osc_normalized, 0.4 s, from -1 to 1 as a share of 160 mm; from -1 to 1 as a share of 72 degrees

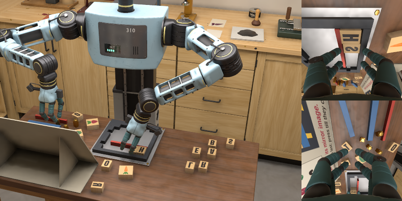R 355 -227 125, 0 0 -100, -100 9 0, 15, tips 19 -16 131, 19 16 131, -19 16 131, -19 -16 131. L 376 82 50, -4 -33 -94, 100 -10 -1, 48, tips 19 32 131, 19 -32 131, -19 -31 131, -19 31 131. Base. Camera 1584 391 991, -84 -16 -51, -19 98 0

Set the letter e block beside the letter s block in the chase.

[0.000, 0.000, 0.000, 0.000, 0.000, 0.000, 0.74, 0.000, 0.000, 0.000, 0.000, 0.000, 0.000, 0.000, 0.000, 0.000, 0.000, 0.000, 0.000, -0.034, 0.184, 0.152, 0.000, -0.001, 0.007, 0.15, 0.000, 0.000, 0.000, 0.000, 0.000, 0.000, 0.000, 0.000, 0.000, 0.000, 0.000, 0.000, 0.000, 0.000, 0.000]
